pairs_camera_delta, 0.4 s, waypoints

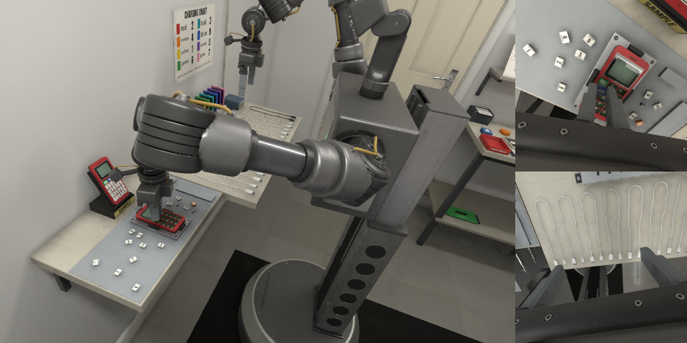R -38 -296 1015, -14 80 59, 23 -56 80, 110. L -272 113 788, -13 80 58, 3 -59 81, 14. Base. Camera 645, 14 -80 -59

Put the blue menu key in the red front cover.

R: position x=+0 y=+0 z=+0 | L: position x=-2 y=-5 z=+18 rotation rx=-1.8 ry=+13.9 rz=+10.7 grip=-3 | base forward=+0 left=+0 turn_left=+0.0
